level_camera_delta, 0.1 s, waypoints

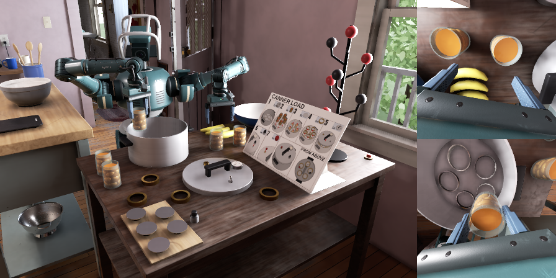R -303 443 1337, -1 100 1, -69 0 -73, 63. L 54 511 1456, 0 100 0, -95 0 -30, 110. Base. Camera 638, 0 39 92, 100 0 0

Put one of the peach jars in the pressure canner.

R501563501500500500490 L500500500 B501500500
